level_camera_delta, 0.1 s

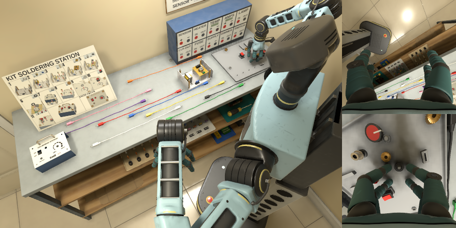R 431 943 988, 0 100 0, 9 0 -100, 28, tips 18 -22 131, 19 22 131, -19 22 131, -19 -22 131. L -31 747 284, -1 100 0, -99 -1 14, 112, tips 19 66 131, 19 -66 131, -19 -66 131, -19 66 131. Base. Camera 963, -4 84 54, 100 5 0

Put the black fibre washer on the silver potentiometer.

R500502499500500500497t500503500i500497500m500497500r500503500 L500500500500500500500
